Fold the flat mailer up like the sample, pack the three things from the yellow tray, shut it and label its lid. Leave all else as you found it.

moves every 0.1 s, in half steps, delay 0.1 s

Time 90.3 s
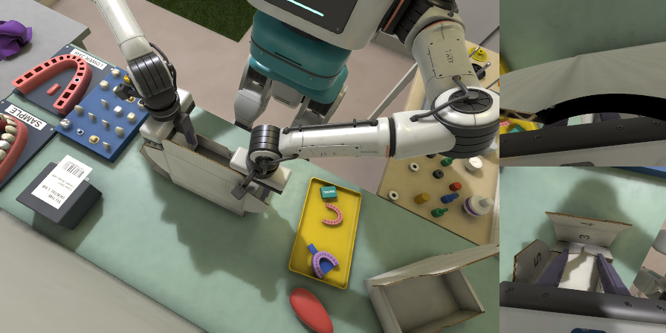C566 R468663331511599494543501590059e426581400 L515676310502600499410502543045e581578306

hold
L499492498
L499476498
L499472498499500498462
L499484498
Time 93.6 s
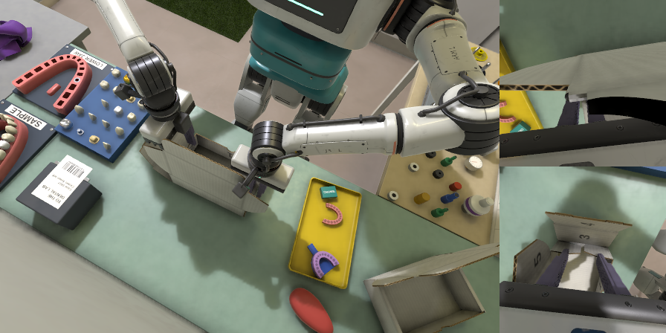C566 R468663331511599494544501590059e426580400 L515673309502600499410502543013e582576306

L499514498
hold
hold
hold
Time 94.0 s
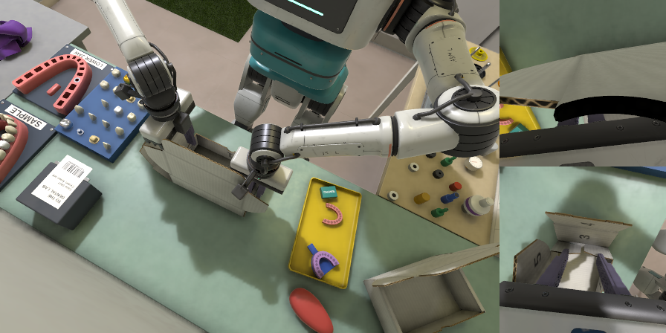C566 R468663331511599494544501590059e426580400 L515675309502600499410503543013e582577306

L497506499
L497510499
L497512499
L497512499
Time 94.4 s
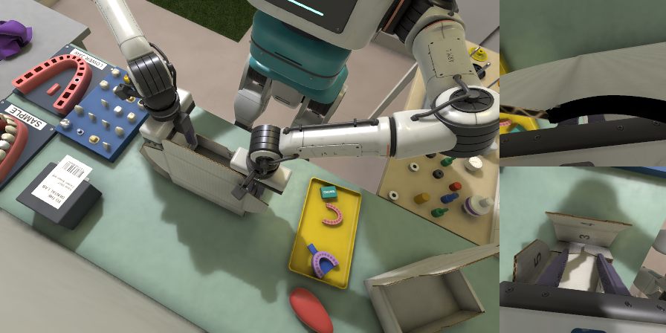C566 R468663331511599494544501590059e426580400 L515676309502600499410503543013e581578306

hold
hold
hold
L497482495
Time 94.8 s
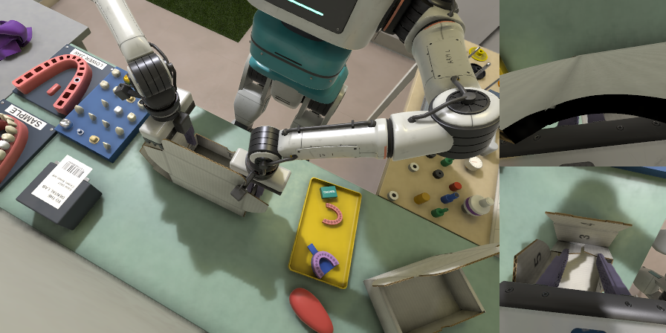C566 R468663331511599494544501590059e426580400 L515677310502600499410503543013e581578306

L495468491500500500497
L495476491
hold
L501500497
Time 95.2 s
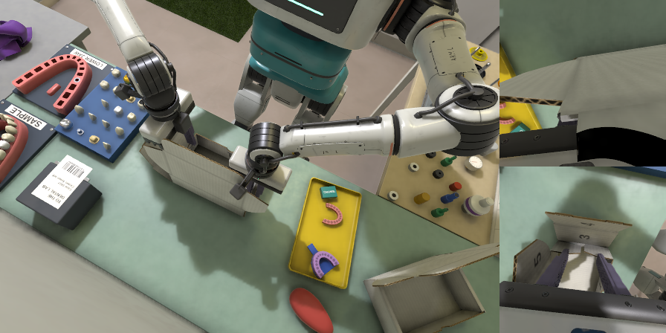C566 R468663331511599494544501590059e426580400 L514673308502600499410503543011e582576306

L499500498500500500497
hold
R499516505503500501508
R499492505
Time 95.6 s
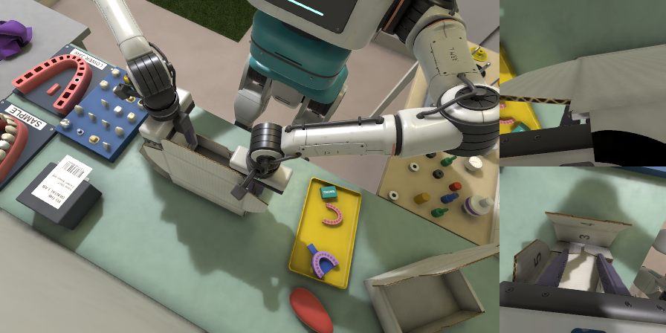C566 R468663331511599494544501590059e426580400 L514672308502600499410502543009e582576306

R500468504500498500497
R514464504489490502500
R525474504478480501497e488480528
R533486504473476502500
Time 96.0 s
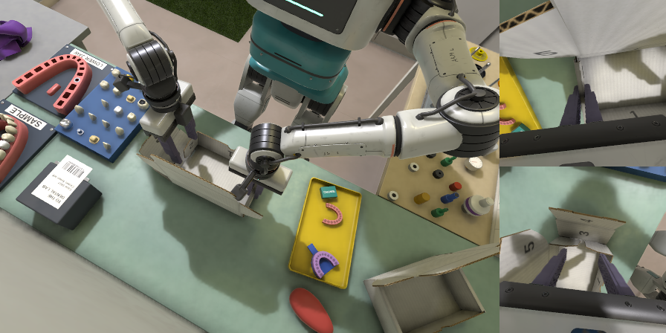C566 R470657332511599487537508593067e424577404 L514672308501600499410502543009e582576306

R533488504473476502500
R535490505473476502497
R534490503473476502500
R534490503472476500497
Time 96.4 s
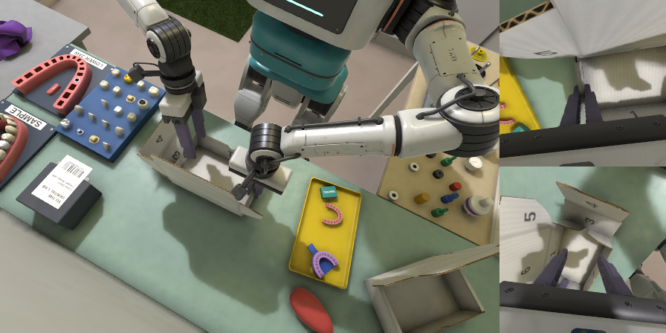C566 R478655333513594469519528594064e421577410 L514672308501600499410502543009e582576306

R536490502472476500500
R539492500473476502497
R541494499473478502497
R543496498473478502500
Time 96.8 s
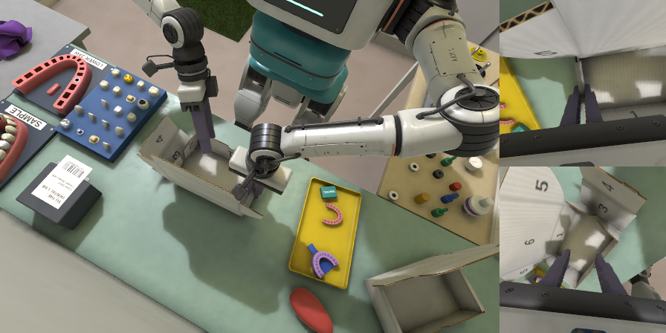C566 R486653333518586453502548588061e419579414 L514672308501600499410502543009e582576306

R545496494471476503497
R552498490470476501497
R557500487472476500497e502526487
R567504480473476502497e506532471
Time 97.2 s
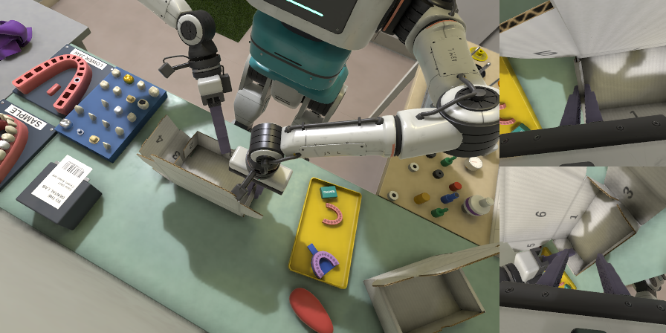C566 R497652331527575439487565575058e419584413 L514672308501600499410502543009e583576306

R573508471473476502500e516544456
R578510466473476502497e520552451 Le494498501
R575512461473478502497e526556453
R560512456479484500500e527540454
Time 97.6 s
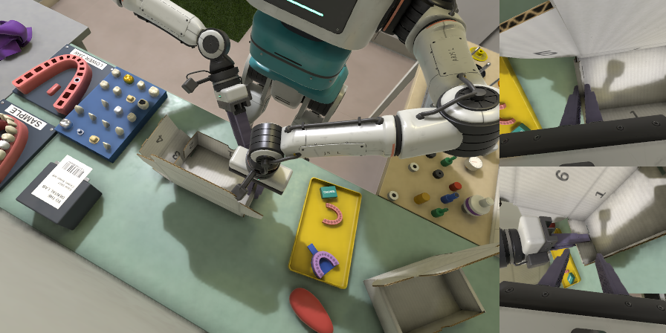C566 R514655324537563432473578557055e423595403 L514672308502600499410502543009e582576306

R539510456488490500500e525526463
R518508471496496500497e514518480
Re504508495
hold
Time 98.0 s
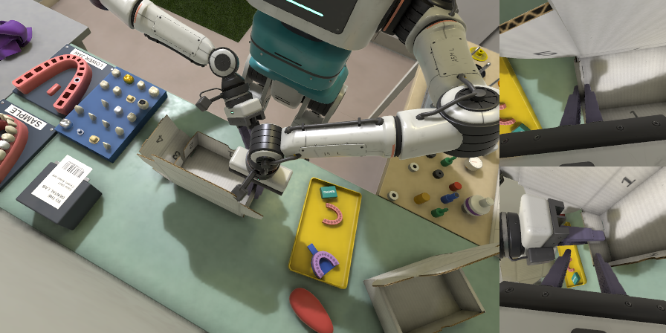C566 R519656317540559430471581551050e427598398 L514673308501600500410502543009e582576306

hold
R500500500500500500497
hold
R500500500500500500497
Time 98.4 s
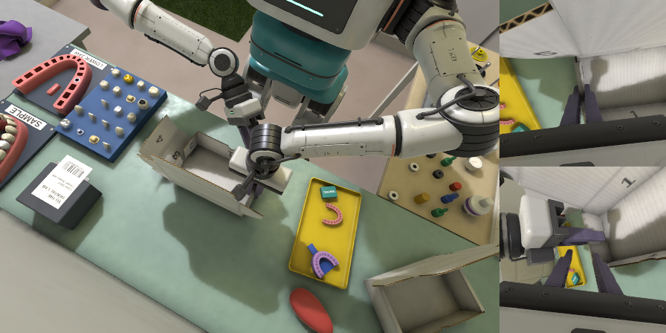C566 R519656317540559430471581551044e427599398 L514672308502600500410502543009e582576306

hold
R500500500500500500497
hold
R500500500500500500497
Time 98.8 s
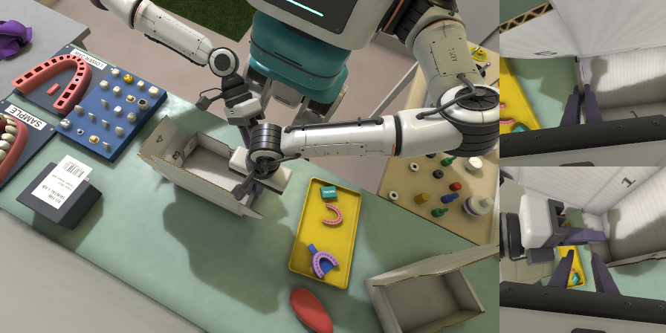C566 R519656317540559430471581551038e427599398 L514672308502600500410502543009e582576306

hold
R500500500500500500497
hold
R500500500500500500497
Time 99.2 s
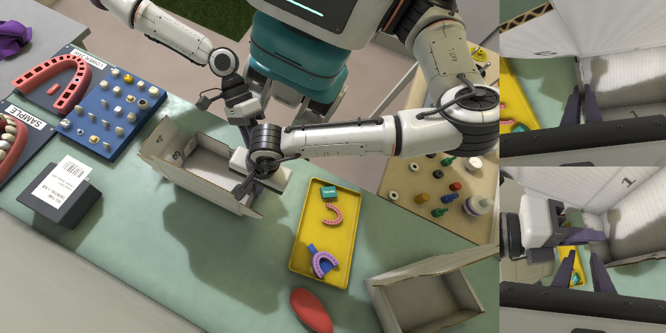C566 R519656317540559430471581551032e427599398 L514672308502600500410502543009e582576306

hold
R499500498500500500497
hold
R500500500500500500497
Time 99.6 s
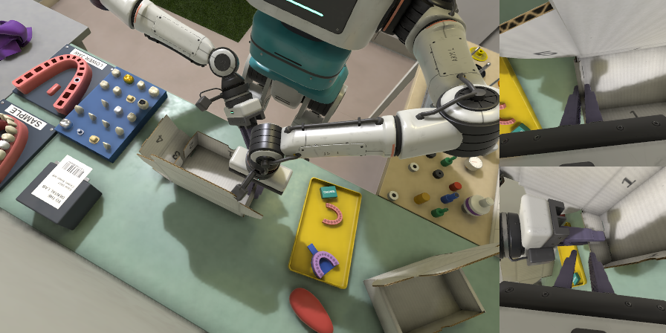C566 R519656317540559430471581551026e427599398 L514672308502600500410502543009e582576306

hold
R500500500500500500497
hold
R500500500500500500497
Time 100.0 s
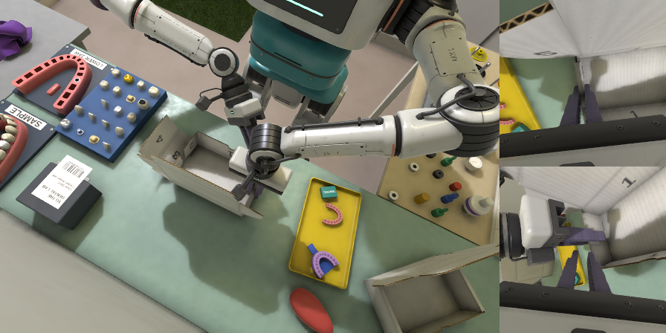C566 R519656317540559430471581551020e427599398 L514672308501600500410502543009e582576306

hold
R500500500500500500497
hold
R500500500500500500497
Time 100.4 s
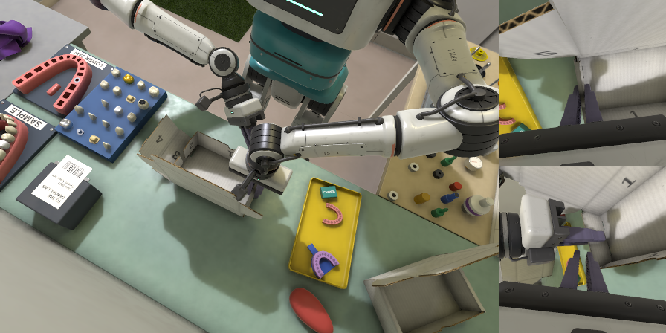C566 R519656317540559430471581551014e427599398 L514672308501600500410502543009e582576306

hold
R500500500500500500497
hold
R500502500500500500497
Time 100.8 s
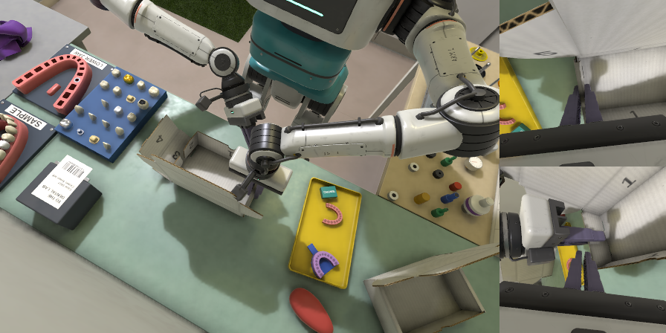C566 R519656317540559430471581551005e427599398 L514672308501600500410502543009e582576306

R500502500500500500494
hold
R499504498
R498512497500502500500
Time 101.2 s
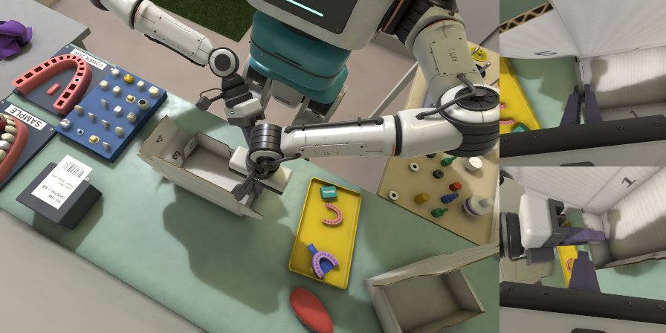C566 R519656317540559430471581551000e427599398 L514672308501600500410502543009e582576306

R498520497
R501524497499502498500
R502524499
R502526499e506510494
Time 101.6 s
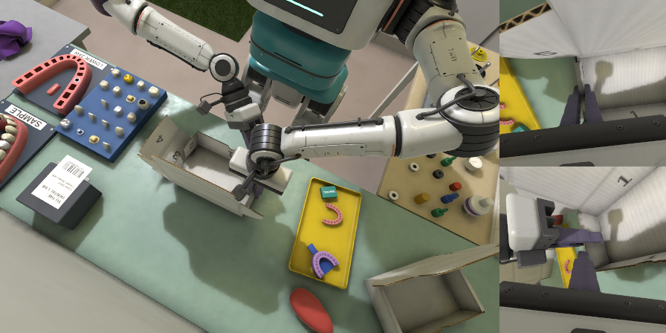C566 R519660317540558428472582550000e427604398 L514673308501600500410502543009e583576306

R502528499e507504492
R502528499505500501500e506510494
Re506510494
hold
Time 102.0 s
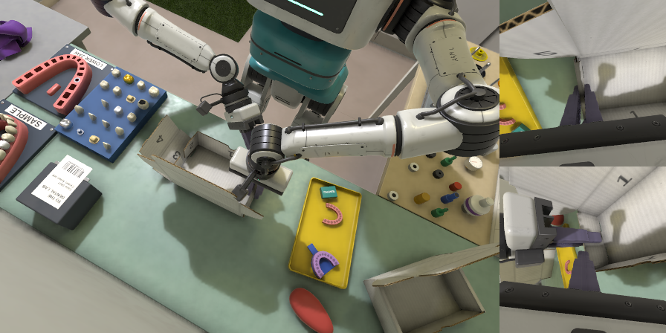C566 R519660317540557428472582549000e427604398 L514673308501600500410501543009e583577306

hold
R500512500
R499498503 L500500500498500497504
R499498503
R501500502 L500500500
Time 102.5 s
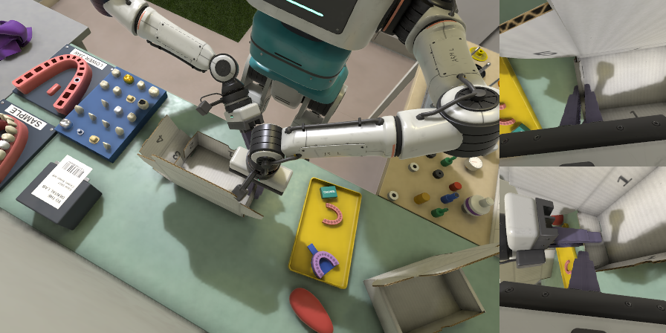C566 R519659317539558429472581551000e427602398 L514673308502600499410502543009e582576306

hold
hold
L501500497500500500496
hold
